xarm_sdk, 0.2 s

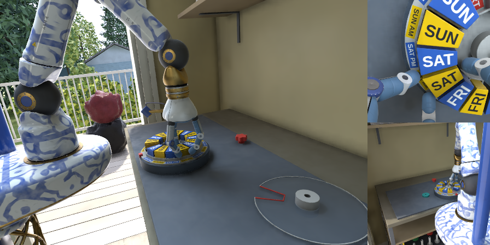R 337 -286 74, 1 2 -100, 96 26 1, 47, tips 0 -21 146, 46 26 147, -18 11 147. Base. Camera 15 -735 318, 57 77 -29, 78 -62 -10
arm.set_servo_cartesian([337.4, -286.3, 73.8, 179.2, -0.8, 105.2])
arm.set_gripper_position(283)
arm.move_thumb(0.0, -21.0, 146.2)
arm.move_index(46.0, 26.3, 146.7)
arm.move_middle(-18.2, 10.7, 146.6)
base.move(0.0, 0.0, 0.0)

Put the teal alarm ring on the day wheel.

arm.set_servo_cartesian([337.5, -286.3, 88.6, 179.2, -0.8, 105.2])
arm.set_gripper_position(371)
arm.move_thumb(0.0, -41.0, 146.2)
arm.move_index(35.0, 20.3, 146.7)
arm.move_middle(-35.2, 20.7, 146.6)
